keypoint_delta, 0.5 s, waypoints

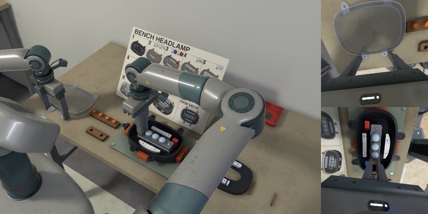R -53 782 688, 0 100 0, -61 0 -79, 14. L -408 826 814, 1 100 0, 84 -1 -54, 98. Camera 840, 1 70 72, 100 -2 0

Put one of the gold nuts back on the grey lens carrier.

R500497500509500512489500490 L499499500493501505510501494
